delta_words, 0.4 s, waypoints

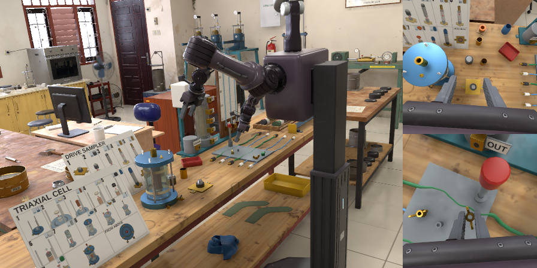R 163 698 2176, -40 91 8, 18 0 98, 16. L -98 383 1625, -39 87 32, 63 0 78, 50. Base. Camera 759, -2 28 96, 100 8 0

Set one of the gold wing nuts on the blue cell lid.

R left 66 up 97 near 91 cw 3 close 16 L near 1 B500500500
